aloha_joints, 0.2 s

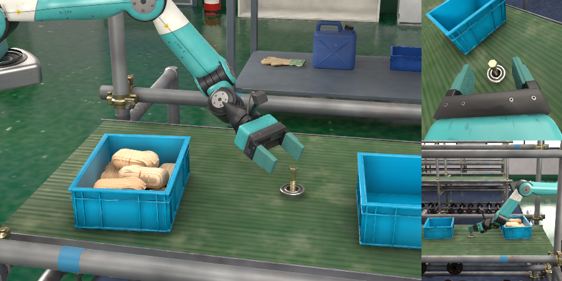R joints 34 78 73 46 -23 -136, 654 -609 76, 17 -91 -37, -98 -17 -3, 73. Torso joints 699. Camera -175 -1666 698, 48 78 -40, 85 -53 -2
[0.595, 1.357, 1.278, 0.804, -0.400, -2.372, 0.78, 0.699]

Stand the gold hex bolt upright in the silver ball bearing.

[0.558, 1.236, 1.443, 0.844, -0.404, -2.314, 0.88, 0.699]
